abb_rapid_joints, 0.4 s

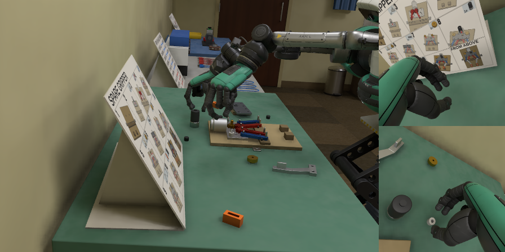R joints 102 11 -91 60 55 -77 73, 702 -43 51, 0 0 -100, 94 -34 0, 27, tips 14 26 124, 24 68 125, 6 67 126, -10 41 66, -22 39 60. L joints 134 46 -122 87 78 -68 70, 653 288 137, 0 -1 -100, -89 -46 0, 17, tips 15 -30 124, 24 -62 125, 6 -63 125, -10 -40 66, -21 -40 59. Torso joints 180. Base. Camera 746 1240 446, -1 -94 -35, -100 -1 5
T_ROB_R: MoveAbsJ [101.6,11.2,-90.6,59.9,55.2,-76.9,73.1], vmax, fine, tool0;
T_ROB_R: g_MoveTo 27.0;
T_ROB_R: Set_thumb [14.4,25.6,124.5];
T_ROB_R: Set_index [23.8,67.7,125.3];
T_ROB_R: Set_middle [6.4,67.4,125.5];
T_ROB_R: Set_ring [-10.3,40.5,66.2];
T_ROB_R: Set_little [-21.7,38.6,59.8];
T_ROB_L: MoveAbsJ [133.7,45.9,-121.6,86.9,77.6,-67.9,70.0], vmax, fine, tool0;
T_ROB_L: g_MoveTo 17.5;
T_ROB_L: Set_thumb [14.6,-30.3,123.8];
T_ROB_L: Set_index [24.2,-62.4,125.2];
T_ROB_L: Set_middle [5.8,-63.2,124.8];
T_ROB_L: Set_ring [-9.9,-40.0,65.8];
T_ROB_L: Set_little [-21.1,-39.7,59.0];
Set_torso [180.1];
Set_base [0.0,0.0,0.0];

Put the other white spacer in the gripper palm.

T_ROB_R: MoveAbsJ [101.6,11.3,-90.6,60.1,55.1,-76.9,73.1], vmax, fine, tool0;
T_ROB_R: Set_thumb [14.6,25.6,124.4];
T_ROB_R: Set_ring [-10.4,40.6,66.3];
T_ROB_R: Set_little [-21.4,38.6,59.8];
T_ROB_L: MoveAbsJ [133.1,45.5,-121.7,85.7,77.3,-68.4,71.2], vmax, fine, tool0;
T_ROB_L: g_MoveTo 17.6;
T_ROB_L: Set_thumb [14.6,-30.2,123.9];
T_ROB_L: Set_index [24.2,-61.6,125.2];
T_ROB_L: Set_middle [5.8,-63.2,124.7];
T_ROB_L: Set_ring [-10.0,-39.9,65.8];
T_ROB_L: Set_little [-21.2,-38.7,59.9];
Set_base [-0.2,0.0,0.0];
